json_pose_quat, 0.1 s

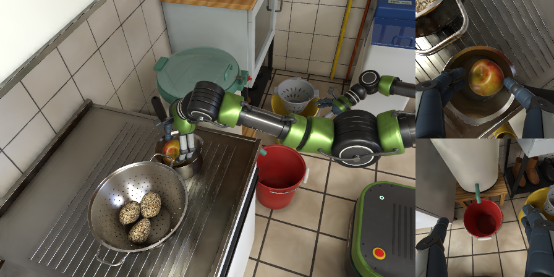R 506 -224 607, 73 2 -69, -4 -100 -7, 126, tips 0 -75 146, 12 74 147, -12 74 147. L 861 312 910, 28 21 -94, 77 -63 9, 68, tips 0 43 145, 12 -43 147, -12 -42 147. Camera 501 808 1627, 30 -58 -76, -93 -35 -9
{"right": {"position": [0.506, -0.224, 0.607], "rotation": [0.025, -0.917, 0.034, -0.396], "gripper": 0.126, "thumb": [0.000, -0.075, 0.146], "index": [0.012, 0.074, 0.147], "middle": [-0.012, 0.074, 0.147]}, "left": {"position": [0.861, 0.312, 0.910], "rotation": [0.032, -0.887, -0.427, -0.174], "gripper": 0.068, "thumb": [0.000, 0.043, 0.145], "index": [0.012, -0.043, 0.147], "middle": [-0.012, -0.042, 0.147]}}

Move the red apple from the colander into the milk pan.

{"right": {"position": [0.506, -0.223, 0.607]}, "left": {"position": [0.856, 0.312, 0.950], "rotation": [0.043, -0.880, -0.423, -0.210], "gripper": 0.067, "index": [0.012, -0.042, 0.147]}}
